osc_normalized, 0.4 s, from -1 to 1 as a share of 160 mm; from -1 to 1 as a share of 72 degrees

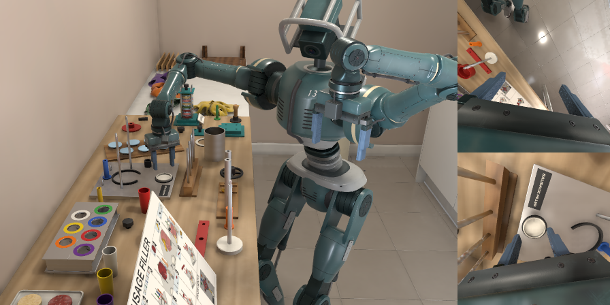R 399 -363 74, 0 0 -100, 97 -25 0, 53. L 400 338 389, 0 0 -100, 0 100 0, 110. Base. Camera 1225 862 826, -61 -66 -43, -73 68 1

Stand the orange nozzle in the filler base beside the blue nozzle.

[0.011, 0.141, 0.544, 0.001, 0.000, 0.010, 0.74, 0.000, 0.000, 0.000, 0.000, 0.000, 0.000, -1.00, 0.000, 0.000, 0.000]
